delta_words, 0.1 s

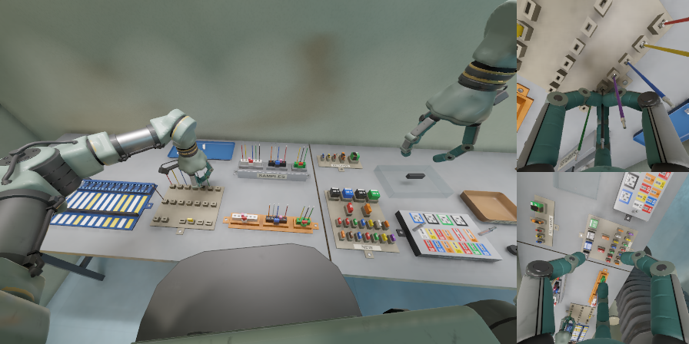R 390 281 328, 0 100 0, -28 0 -96, 58, tips 0 -37 146, 32 19 147, -32 18 147. L -216 516 415, 0 100 0, -90 0 43, 0, tips 0 7 133, 7 -4 134, -7 -4 134. Base. Camera 569, 0 74 67, 100 0 0

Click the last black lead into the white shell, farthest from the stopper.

R right 0t500500500i500500500m500499499 L right 0t500486486i480512478m520511478 B500500500
